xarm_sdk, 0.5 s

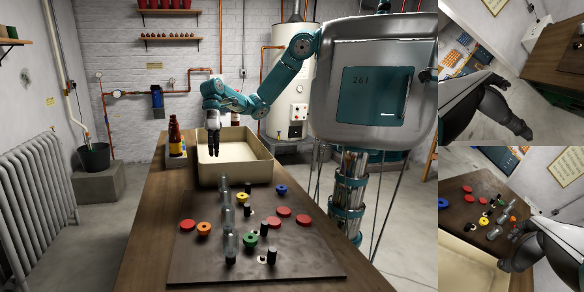R 330 -480 153, -1 -1 -100, 95 31 -1, 49, tips 15 15 124, 24 79 125, 7 79 125. L 436 129 260, 0 0 -100, -100 0 0, 96, tips 15 12 123, 21 -106 124, 4 -106 125. Base. Camera 1066 -166 453, -87 -35 -34, -37 93 -1
right.set_servo_cartesian([330.4, -480.3, 152.9, -179.6, 0.2, 107.8])
right.set_gripper_position(431)
right.move_thumb(14.9, 15.1, 124.2)
right.move_index(23.7, 78.7, 125.3)
right.move_middle(7.0, 78.8, 125.0)
left.set_servo_cartesian([436.2, 129.3, 260.0, 180.0, 0.1, -90.0])
left.set_gripper_position(850)
left.move_thumb(15.2, 12.0, 123.1)
left.move_index(21.2, -105.7, 124.2)
left.move_middle(4.1, -106.2, 125.3)
base.move(0.0, 0.0, 0.0)

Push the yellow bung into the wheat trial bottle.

right.set_servo_cartesian([388.6, -380.0, 113.8, -180.0, -0.1, 110.4])
right.set_gripper_position(434)
right.move_thumb(15.0, 15.1, 124.2)
right.move_index(24.1, 79.1, 125.3)
right.move_middle(6.9, 78.9, 125.0)
left.set_servo_cartesian([436.4, 129.3, 260.0, 180.0, 0.0, -90.0])
base.move(0.0, 0.1, 0.0)
